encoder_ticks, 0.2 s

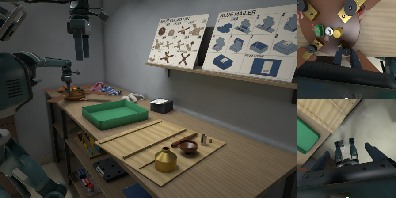R joints 151 20 -121 83 -35 96 -130, 404 -99 424, 0 0 -100, 0 -100 0, 110. L joints 83 113 -95 58 99 -81 142, 98 781 94, 0 0 -100, 32 -95 0, 24. Torso joints 356. Base. Camera 564 -901 477, 9 96 -26, 100 -10 1
3760,2277,676,2996,1645,3138,570,110,2988,3332,968,2703,3173,1121,3667,24,356,0,0,2048

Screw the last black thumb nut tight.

3760,2277,676,2996,1645,3138,570,110,2994,3331,966,2700,3171,1118,3368,0,356,0,0,2048
